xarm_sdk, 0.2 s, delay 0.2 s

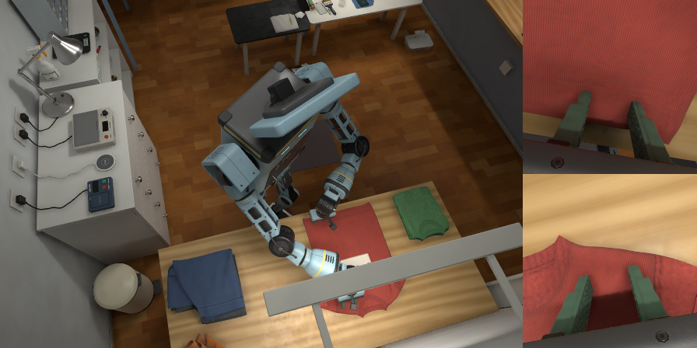R 637 -246 798, 35 -24 -91, -58 -82 -1, 40. L 313 -21 794, 1 0 -100, -58 -81 0, 40. Base. Camera 460 -603 2414, -29 33 -90, 76 65 -1
right.set_servo_cartesian([636.6, -246.4, 798.5, -179.5, -25.0, -35.5])
right.set_gripper_position(306)
left.set_servo_cartesian([312.7, -21.0, 794.3, -179.9, -0.4, -35.5])
left.set_gripper_position(313)
base.move(0.0, 0.0, 0.0)

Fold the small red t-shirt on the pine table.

right.set_servo_cartesian([640.7, -244.0, 793.3, -179.0, -24.8, -35.7])
right.set_gripper_position(249)
left.set_servo_cartesian([314.7, -18.4, 791.4, -179.9, -0.3, -35.4])
left.set_gripper_position(244)
base.move(0.0, 0.2, 0.0)
